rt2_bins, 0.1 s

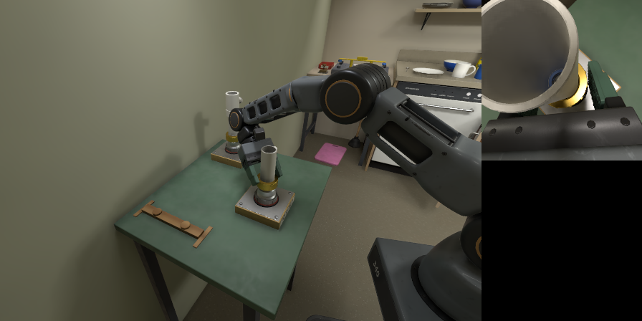R 449 -225 111, -47 63 -62, 81 59 -1, 63. Camera 404 302 513, 18 -82 -55, -98 -21 -1

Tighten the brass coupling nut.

0 128 128 127 128 128 90 102
